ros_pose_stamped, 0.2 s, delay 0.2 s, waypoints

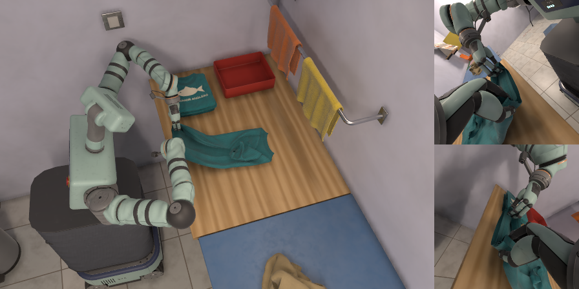R 410 11 927, 0 0 -100, 34 94 0, 3, tips 13 36 102, 19 50 105, 4 53 105. L 421 152 927, 0 0 -100, -11 99 0, 3, tips 14 -35 103, 17 -51 105, 4 -49 105. Base. Camera 375 -900 2265, 12 56 -82, 98 -22 0
right_pose: {position: {x: 0.4103, y: 0.0110, z: 0.9273}, orientation: {x: -0.174, y: -0.985, z: -0.002, w: 0.000}}
right_gripper: {position: 0.0028}
right_thumb: {thumb_x: 0.0131, thumb_y: 0.0361, thumb_z: 0.1023}
right_index: {index_x: 0.0187, index_y: 0.0504, index_z: 0.1052}
right_middle: {middle_x: 0.0037, middle_y: 0.0526, middle_z: 0.1050}
left_pose: {position: {x: 0.4206, y: 0.1522, z: 0.9267}, orientation: {x: -0.054, y: 0.999, z: 0.001, w: 0.000}}
left_gripper: {position: 0.0030}
left_thumb: {thumb_x: 0.0138, thumb_y: -0.0346, thumb_z: 0.1029}
left_index: {index_x: 0.0174, index_y: -0.0508, index_z: 0.1050}
left_middle: {middle_x: 0.0038, middle_y: -0.0495, middle_z: 0.1047}
base: {forward: 0.0000, left: 0.0000, turn_left: 0.000}

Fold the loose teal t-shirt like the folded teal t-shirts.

right_pose: {position: {x: 0.4108, y: 0.0086, z: 0.9429}, orientation: {x: -0.160, y: -0.987, z: -0.001, w: 0.000}}
right_gripper: {position: 0.0000}
right_thumb: {thumb_x: 0.0147, thumb_y: 0.0501, thumb_z: 0.0959}
right_index: {index_x: 0.0172, index_y: 0.0368, index_z: 0.1000}
right_middle: {middle_x: 0.0039, middle_y: 0.0461, middle_z: 0.1024}
left_pose: {position: {x: 0.4221, y: 0.1548, z: 0.9422}, orientation: {x: -0.063, y: 0.998, z: 0.001, w: 0.000}}
left_gripper: {position: 0.0000}
left_thumb: {thumb_x: 0.0151, thumb_y: -0.0505, thumb_z: 0.0958}
left_index: {index_x: 0.0168, index_y: -0.0361, index_z: 0.0991}
left_middle: {middle_x: 0.0040, middle_y: -0.0441, middle_z: 0.1025}
base: {forward: -0.0007, left: -0.0008, turn_left: 0.001}
